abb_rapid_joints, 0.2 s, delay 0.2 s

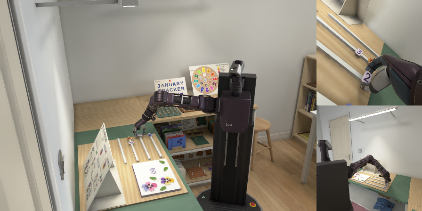R joints 123 60 97 100 -61 -66 -116, 73 -635 842, 6 1 -100, 51 -86 2, 31, tips 13 17 104, 20 60 105, 5 61 105, -8 34 53, -18 33 48. Torso joints 593. Base. Camera 1783 -24 1819, -89 -24 -39, -25 97 -3
MoveAbsJ [123.1,59.6,97.0,100.4,-60.5,-66.4,-116.4], vmax, fine, tool0;
g_MoveTo 31.0;
Set_thumb [12.8,16.9,104.3];
Set_index [20.2,60.5,104.8];
Set_middle [5.5,60.7,105.3];
Set_ring [-8.2,33.8,52.8];
Set_little [-17.9,33.1,47.6];
Set_torso [593.1];
Set_base [0.0,0.0,0.0];

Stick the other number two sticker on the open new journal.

MoveAbsJ [123.2,54.2,97.0,104.7,-60.4,-66.1,-115.5], vmax, fine, tool0;
g_MoveTo 16.4;
Set_thumb [12.8,20.5,103.8];
Set_index [20.1,59.1,104.6];
Set_middle [5.4,58.3,104.7];
Set_ring [-8.3,33.4,53.5];
Set_little [-17.5,33.0,48.1];
